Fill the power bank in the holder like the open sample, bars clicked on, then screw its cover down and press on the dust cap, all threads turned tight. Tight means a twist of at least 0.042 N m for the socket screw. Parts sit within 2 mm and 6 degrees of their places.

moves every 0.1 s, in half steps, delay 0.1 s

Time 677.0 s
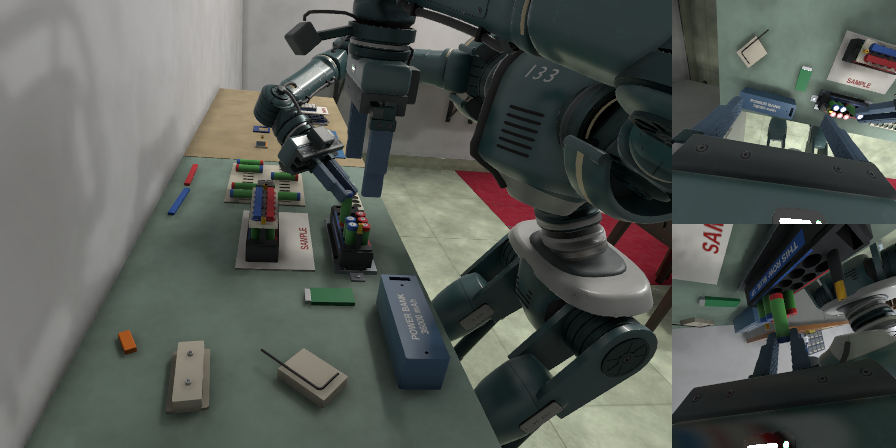C526 R509571429568551447561501579017e507527524 L508541377500600499487500599110e548497316

R505508497
R502510498
R502510500
R500510500
R500510500
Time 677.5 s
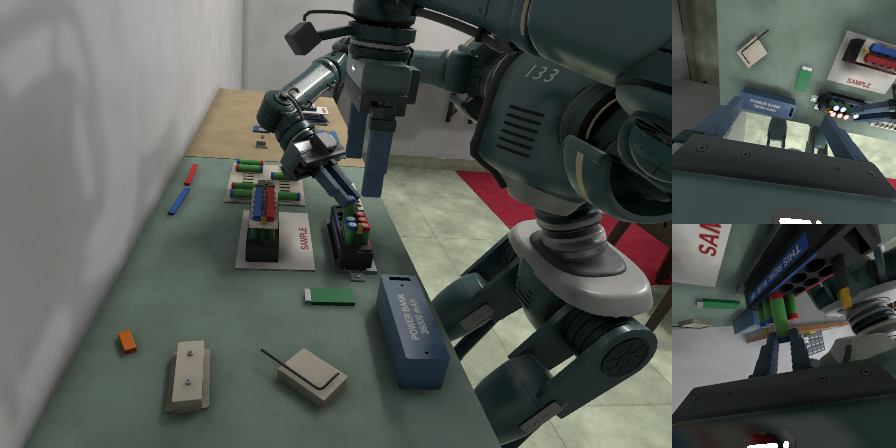C526 R511573429568551446561502579017e507528524 L508541377500600499487500599110e548497316

R500512500
R500512500
R500510500
R500510500
R500510500
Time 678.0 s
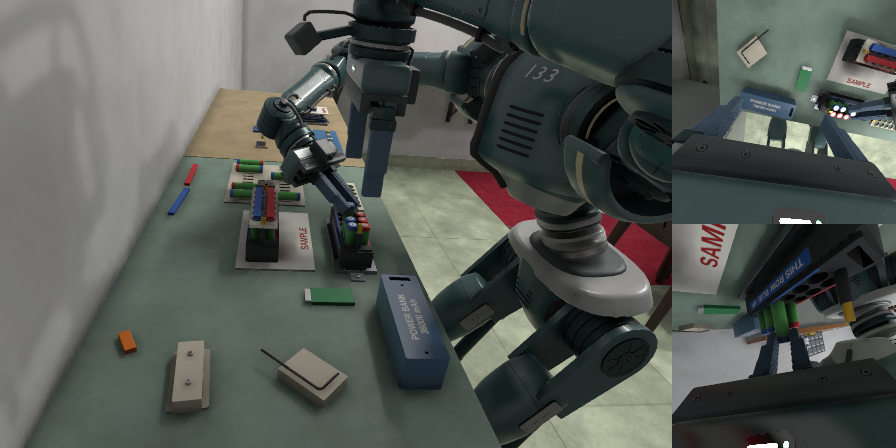C526 R511576429568551446561502579017e507530523 L508541377500600499487500599110e548497316

R500510500
R500510500e498498498
R500508500
R500504500
R500502500
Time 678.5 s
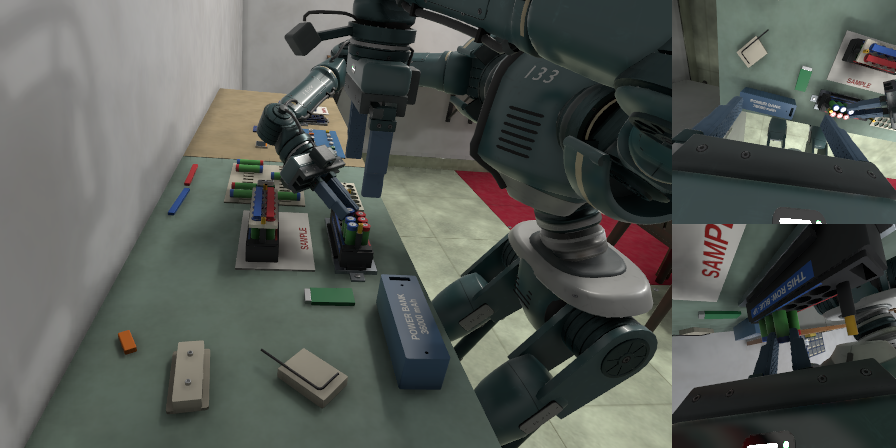C526 R511579429568551446561502579017e507530523 L508541377500600500487500599110e549497316

R500502500500500500510
R500500500500500500505
hold
hold
hold
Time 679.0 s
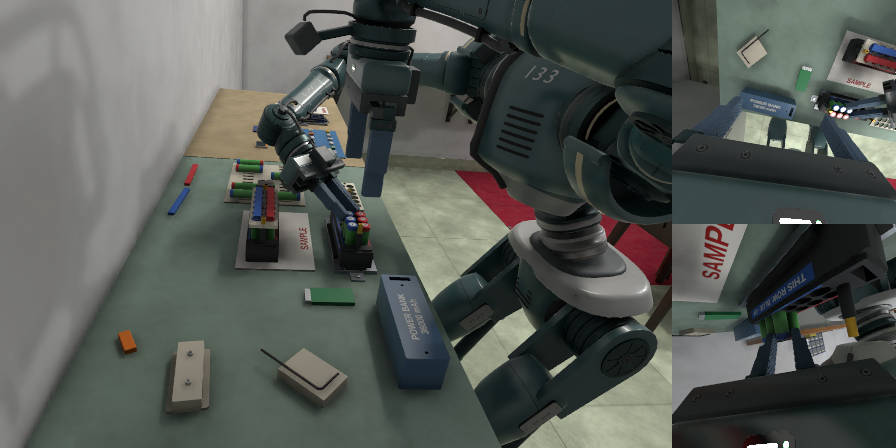C526 R511579429568551446561502579022e507530523 L508541377500600499487500599110e549497316

hold
R495488503
R492472507
R494452509502500502500
R499440514505496507500
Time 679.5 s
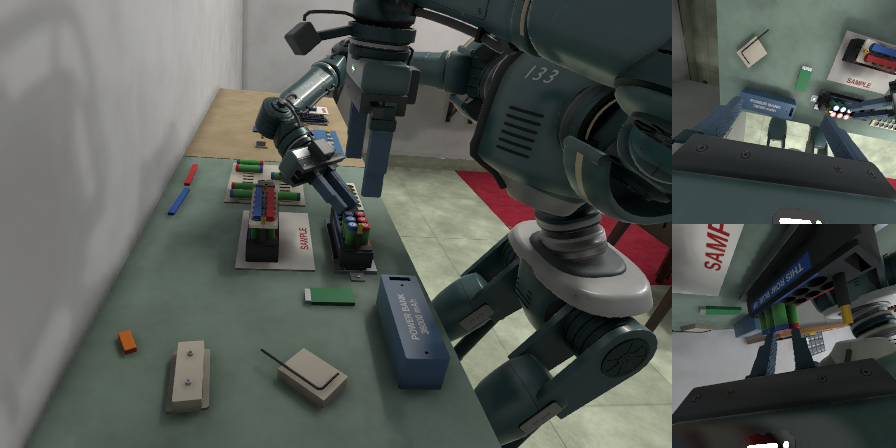C526 R510575430567551446561502579022e507529523 L508541377500600499487500599110e549497316

R497448530510490519500
R495472548518482531500e511440517
R493506570527474545500e513438515
R485534587533468556503e517442516
R465548593532466567500
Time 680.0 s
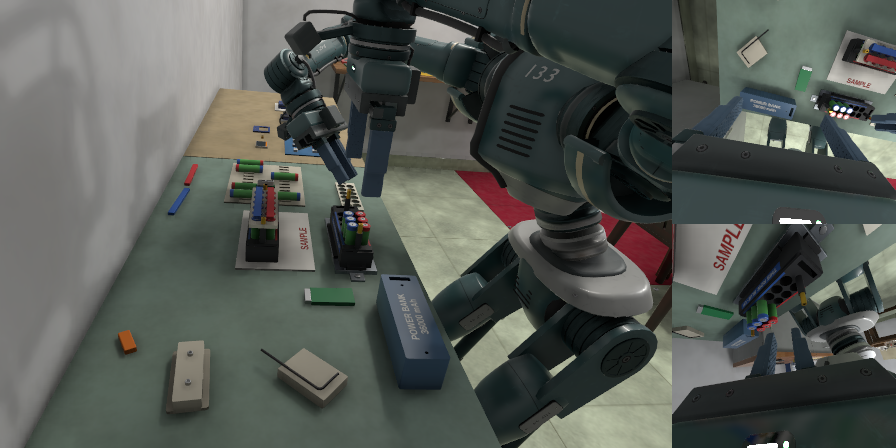C526 R508568443556576467547504588022e509515527 L508541377500600499487500599110e548497316

R443550592529464574500
R422550585526462577500
R402546574521462579500
R384540560514464577500e519496525
R377536548506466573503e519508527
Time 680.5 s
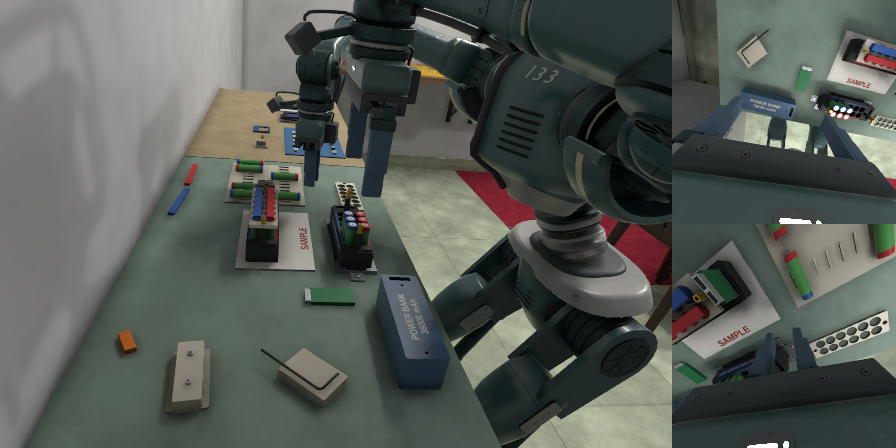C526 R488581465496600498512503599025e515507534 L508541377500600500487500599110e549497316

R390528535503470562500
R410522525501476549500
R437514517500484535500
R463510510500490520500
R483506504500496510500
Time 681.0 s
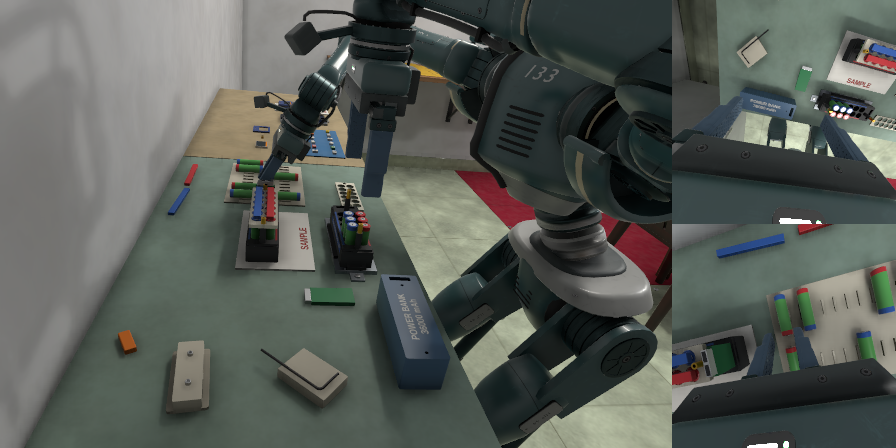C526 R464587473452588494489501599028e519511540 L508541377500600499487500599110e548497316

hold
R500500500
hold
hold
R500508500500500498500
R500516498
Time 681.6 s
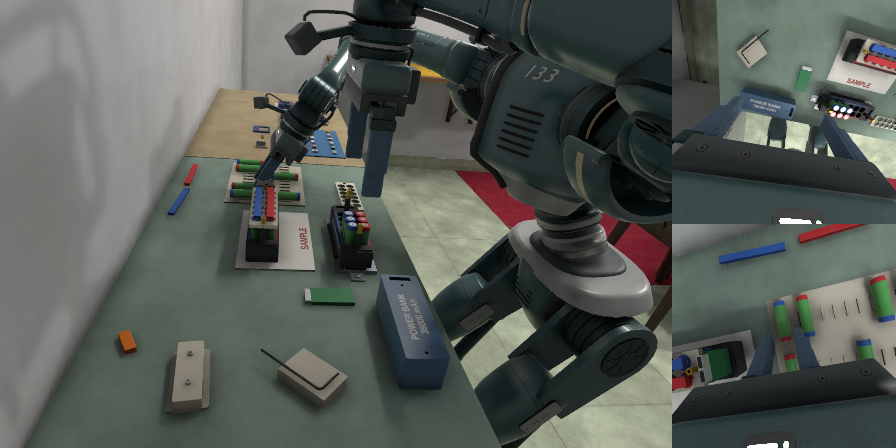C526 R463588473450586493488501599028e520513541 L508541377500600499487500599110e549497316

R502524498
R502528500
R500526502
R500520500
R500510500
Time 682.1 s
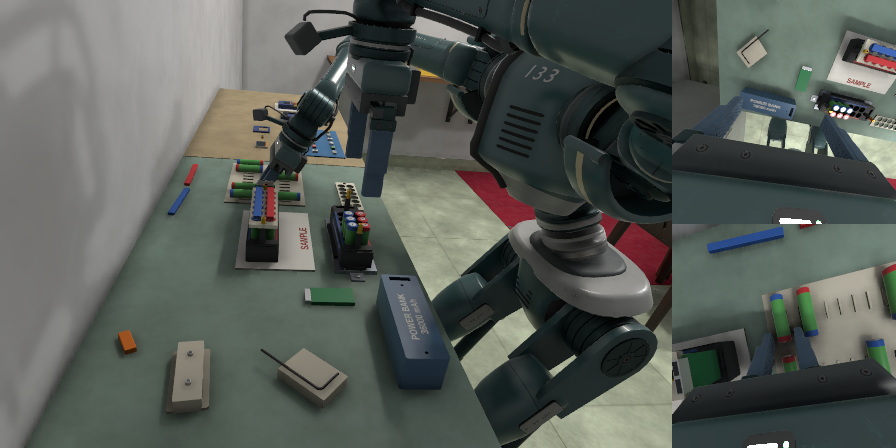C526 R463594473451587494488500599028e518515540 L508541377500600499487500599110e548497316

hold
hold
R500500500500500500483
hold
hold
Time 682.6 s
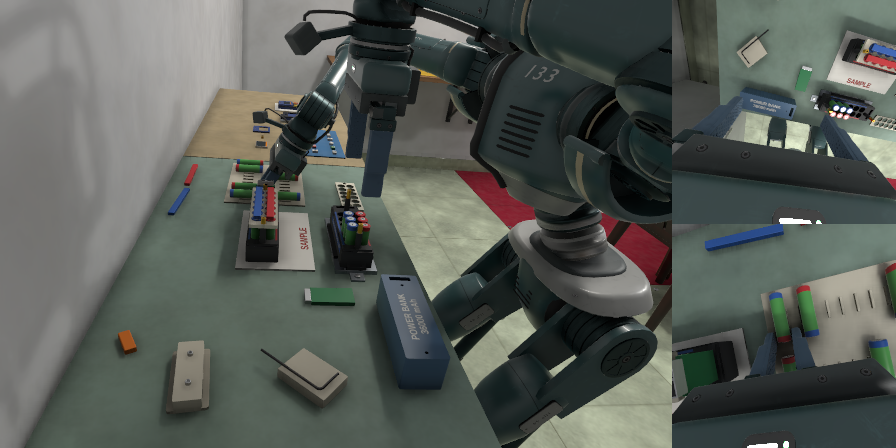C526 R463595473451587493488500599019e518516540 L508541377500600499487500599110e548497316

hold
hold
R500500500500500500493
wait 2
R500488500
R502476498500502498500
R511470494500508492500
R523468487498516481500e493472486
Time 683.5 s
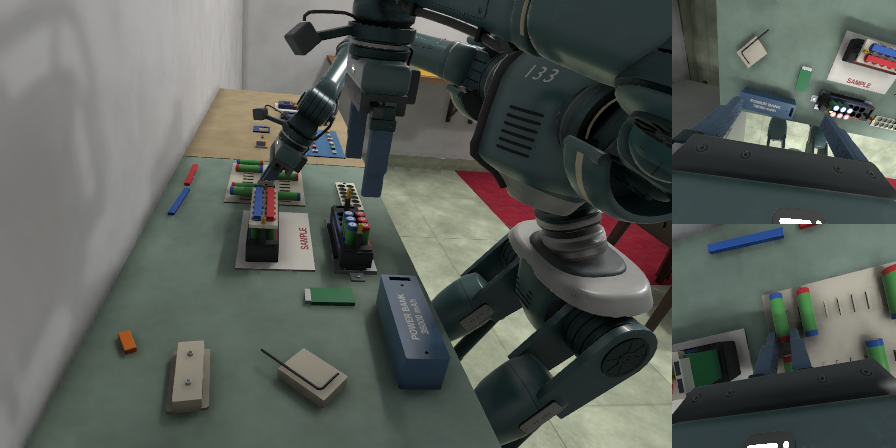C526 R463592473451587494488500599017e518515540 L508541377500600499487500599110e548497316

R542466479495528466500e487468477
R558466470494540454500e481472467
R570464462492548445500e479478465
R577456456488550442500
R580454452480552440500
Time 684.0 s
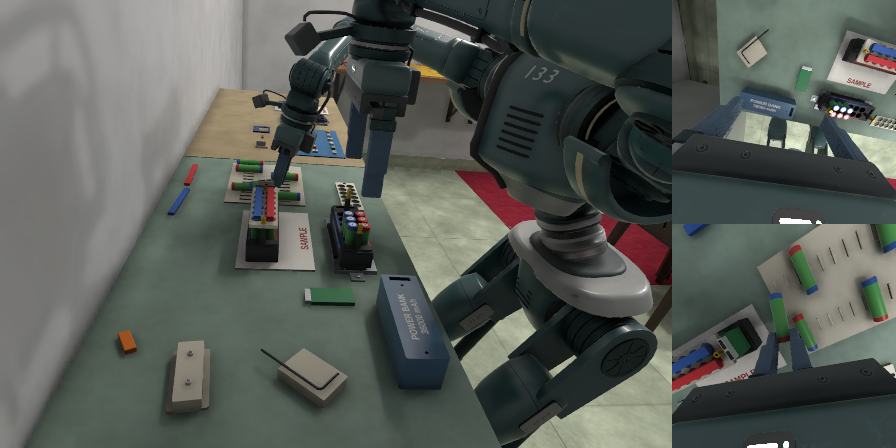C526 R476583467482598499519504598017e515508533 L508541377500600499487501599110e549497316

R579452450474552441500
R577450447467554444500
R576448445463554447500
R572448442457554452500e529522543
R568446441454554457500
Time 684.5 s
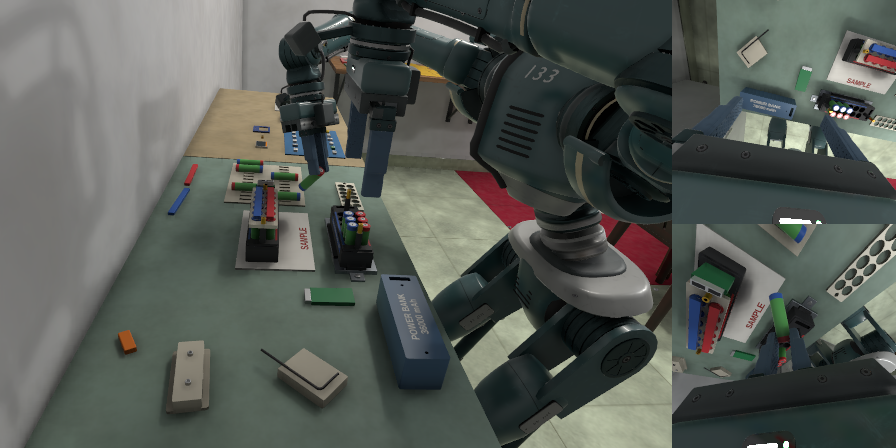C526 R497570453528591471565504576017e516510535 L508541377500600500487500599110e548497316

R562448444451552462500
R552458450452548469500
R542484460460540477500
R531514470469530483500
R518540482480518487500
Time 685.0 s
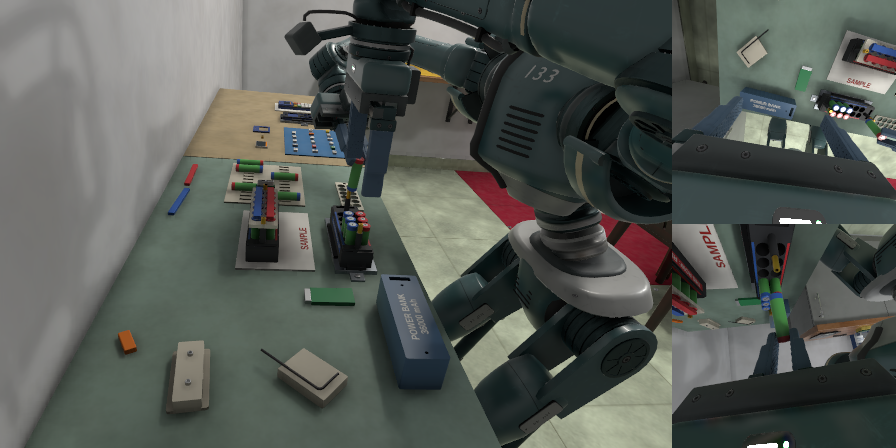C526 R513559439530559425592502539017e527518549 L508541377500600500487500599110e549497316

R510552492489510493500
R505546497
R502534500
R500518500
hold
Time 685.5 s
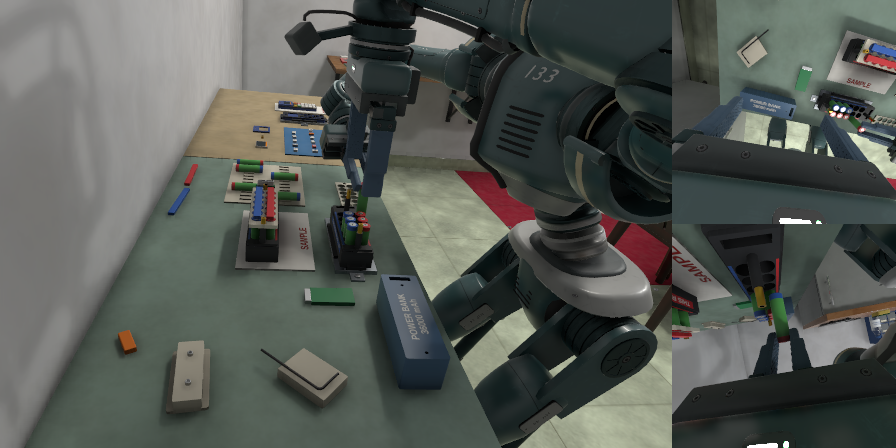C526 R516569436526549417595500530017e529526550 L508541377500600500487500599110e549497316

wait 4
R500500500
hold
hold
hold
R497502497
R495504495
R493504492500502500500e493494496
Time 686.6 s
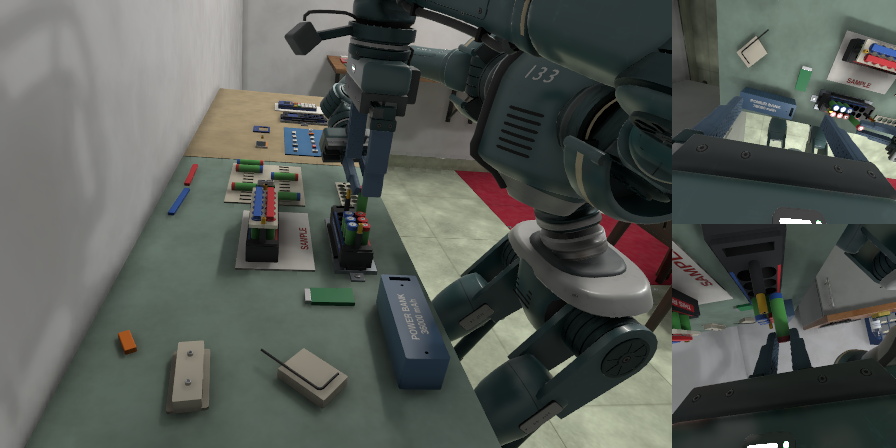C526 R516570436526549417595500530017e529527550 L508541377500600499487500599110e548497316

R495506495
R497508497
R498510498
R498510498
R500510500
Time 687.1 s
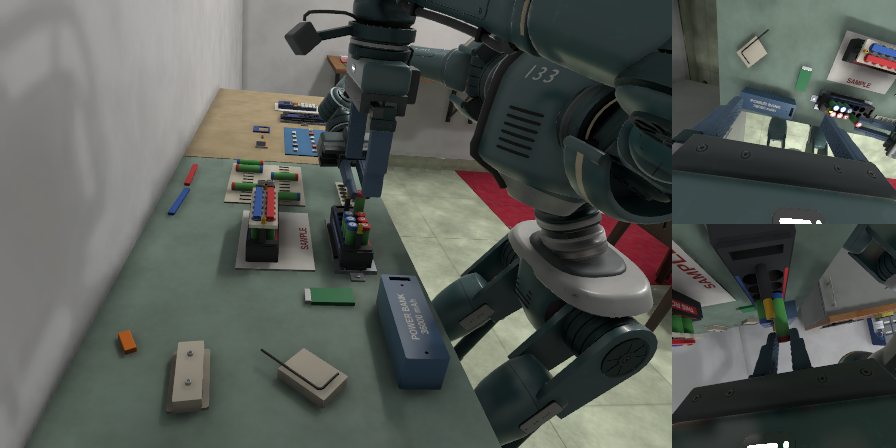C526 R515572435525549417596500529017e527527549 L508541377500600499487500599110e548497316

R500510500
R500510500
R500510500
R500512500
R500512500
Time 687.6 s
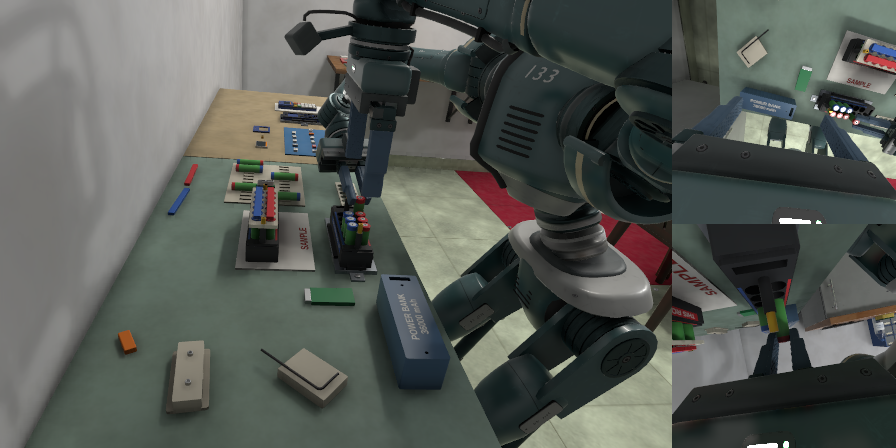C526 R515575434525549417596500529017e527528548 L508541377500600499487500599110e549497316

R500510500
R500510500
R500510500
R500510500
R500510500
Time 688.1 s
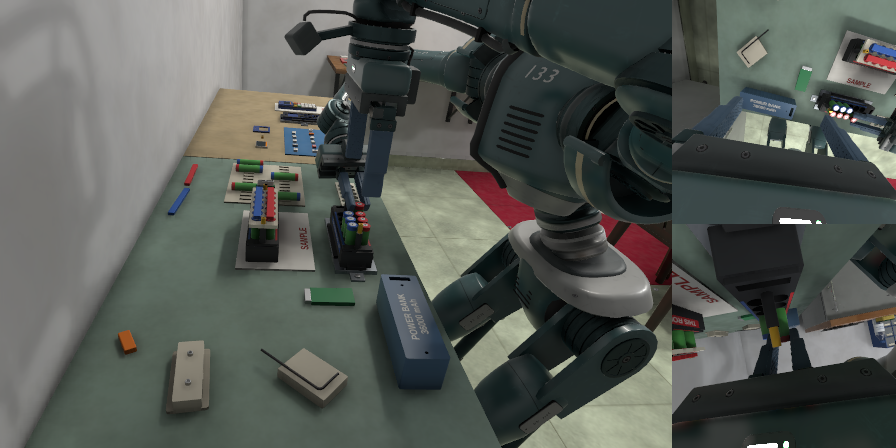C526 R515578434525549417596500529017e526529548 L508541377500600499487500599110e549497316

R500508500
R500506500
hold
R500500500500500502510
R500500500500500502505
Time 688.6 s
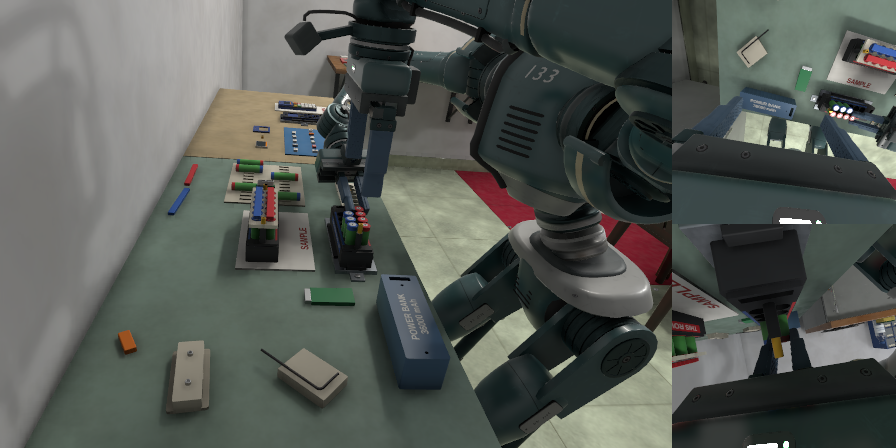C526 R514580434525549417596500529017e526530548 L508541377500600499487500599110e549497316

R500500500500500500500
hold
hold
hold
hold
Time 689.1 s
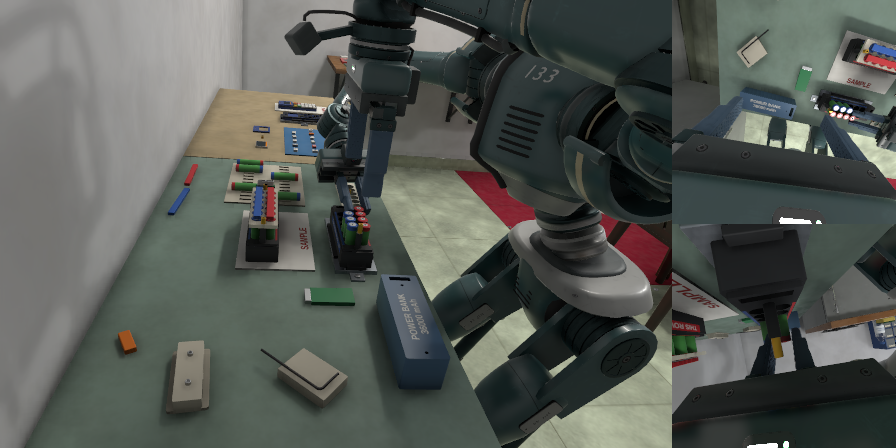C526 R515580434525549417596501529022e526530548 L508541377500600499487500599110e549497316

hold
R499488506
R498472510
R496454509502498500500
R494442509505494503500
R486446517514486509500e495456497 Le500500500
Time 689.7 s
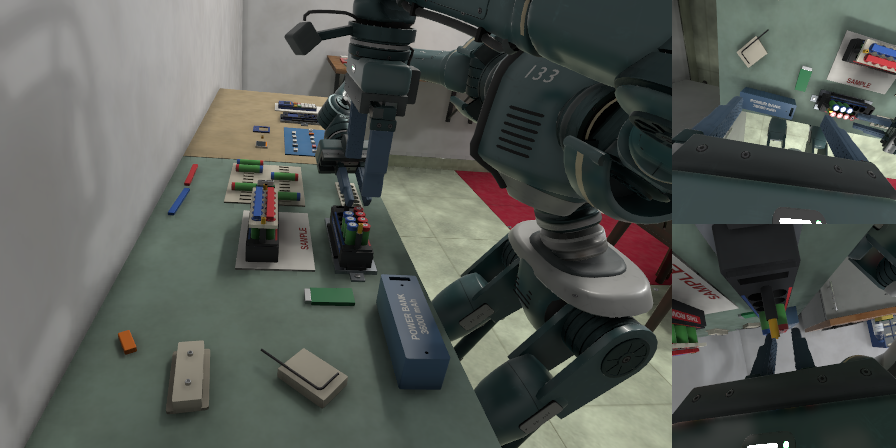C526 R514574436525550417596501529022e528528549 L508541377500600499487500599110e549497316

R475462531524476513500e483452484
R459494546536464520500
R448522558545454528503
R438538568549448536500
R430544575550444542500
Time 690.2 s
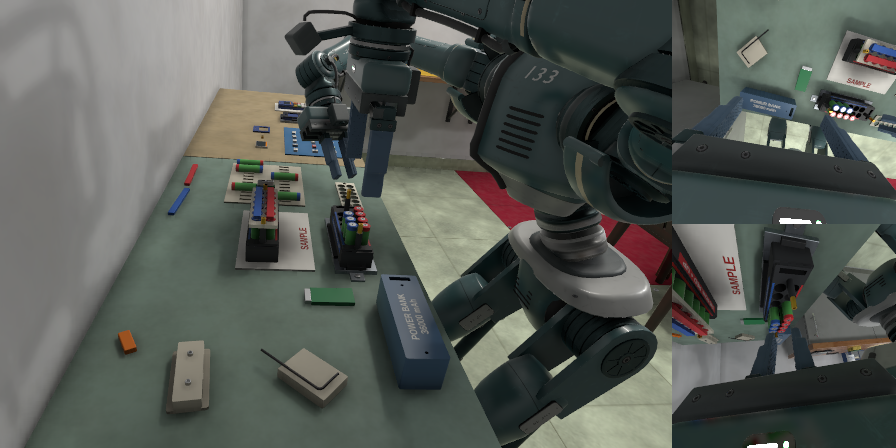C526 R506568446534574442584505554025e522517544 L508541377500600499487500599110e549497316

R426544576546444549500e472462459
R422540573541444554500e484468472
R419538570536444559500e494484489
R417538568529444562500e507496508
R418536566521444564500e521500525
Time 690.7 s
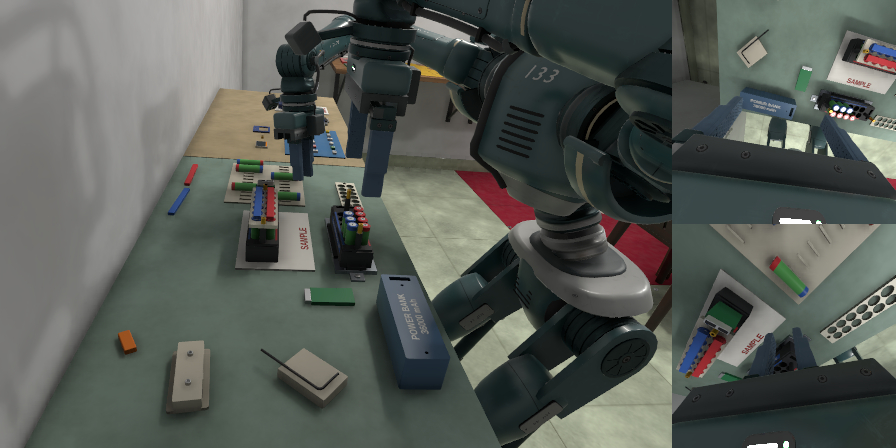C526 R485579466508599491543505590025e516509535 L508541377500600499487500599110e548497316

R419532560515446563503
R430526548510452556500
R445520537506458546500
R464514525503470533500
R478510516502484521500
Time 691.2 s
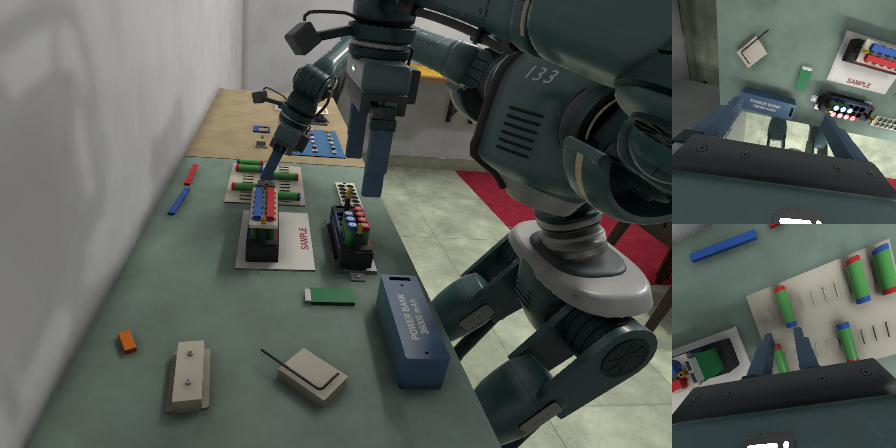C526 R465586480458591496496502600028e523512544 L508541377500600500487500599110e549497316

R489504506500492510500
R498502502
hold
hold
hold
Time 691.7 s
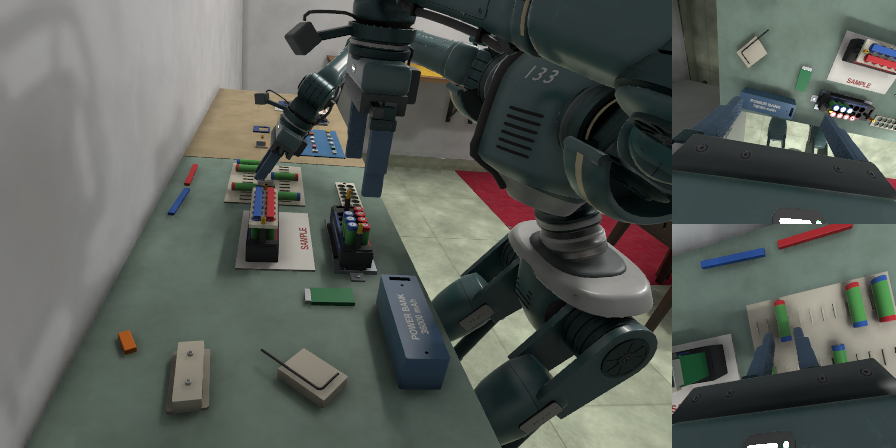C526 R462588482450586493487501599028e526514547 L508541377500600499487500599110e549497316

R500508500
R500516500
R500524500
R500528500
R500526500
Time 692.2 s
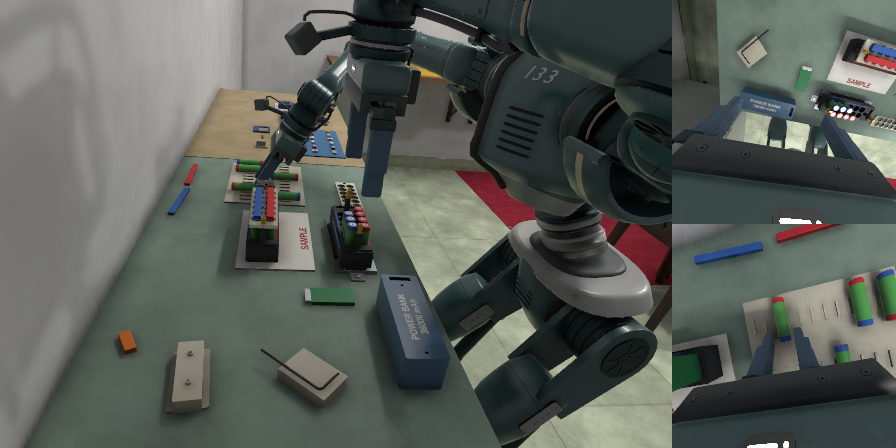C526 R462591482450586493488501599028e525516547 L508541377500600499487500599110e549497316

R500520500
R500510500
hold
hold
R500500500500500500483
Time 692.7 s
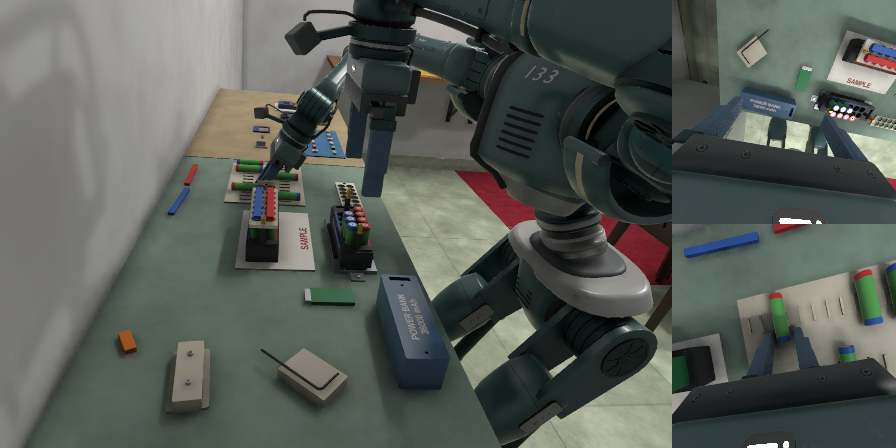C526 R462595482450586493488501599028e524518546 L508541377500600499487500599110e549497316

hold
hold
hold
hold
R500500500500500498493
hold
